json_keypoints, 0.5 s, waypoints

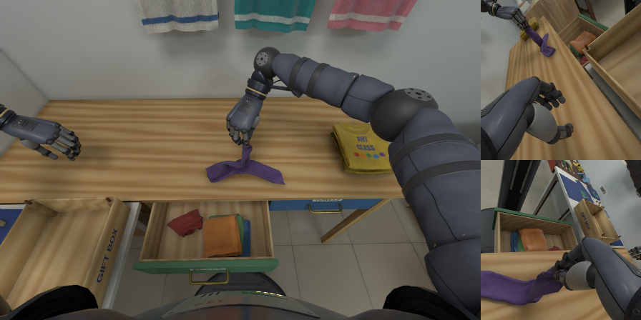R 517 -16 948, -1 1 -100, -80 60 2, 0, tips 15 44 124, 23 51 126, 2 49 126, -12 47 122, -27 49 109. L 477 535 928, 0 -1 -100, -1 100 -1, 40, tips 15 -19 124, 21 -74 125, 4 -74 125, -12 -75 122, -27 -77 109. Base. Head 0 54. Camera 123 1 1403, 58 0 -81, 0 -100 0
{"right": {"points": [518.8, -17.6, 1068.0, 525.0, -21.9, 947.8, 509.0, -9.9, 948.2], "thumb": [14.6, 44.0, 123.8], "index": [22.8, 51.4, 126.0], "middle": [1.6, 49.4, 125.9], "ring": [-12.3, 46.7, 121.7], "little": [-27.2, 49.0, 108.8]}, "left": {"points": [477.6, 535.9, 1048.0, 477.0, 565.1, 927.8, 477.9, 505.3, 928.2], "thumb": [15.1, -19.3, 124.2], "index": [21.2, -73.9, 125.2], "middle": [4.1, -74.2, 125.1], "ring": [-12.3, -74.8, 121.9], "little": [-27.4, -77.0, 109.4]}, "base": [0.0, 0.0, 0.000], "head": [0.001, 0.949]}

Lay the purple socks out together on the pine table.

{"right": {"points": [495.9, -136.8, 971.3, 490.5, -126.5, 851.4, 481.3, -109.1, 855.0], "thumb": [18.5, 72.5, 109.0], "index": [19.0, 33.1, 117.8], "middle": [4.9, 40.2, 120.6], "ring": [-12.5, 47.1, 121.7], "little": [-27.1, 48.9, 108.7]}, "left": {"points": [477.3, 535.8, 1048.5, 476.8, 565.1, 928.4, 477.7, 505.1, 928.7], "thumb": [15.3, -19.7, 124.3], "index": [21.2, -74.2, 124.9], "middle": [4.1, -74.1, 125.2], "ring": [-12.4, -74.6, 121.9], "little": [-27.3, -76.5, 109.4]}}
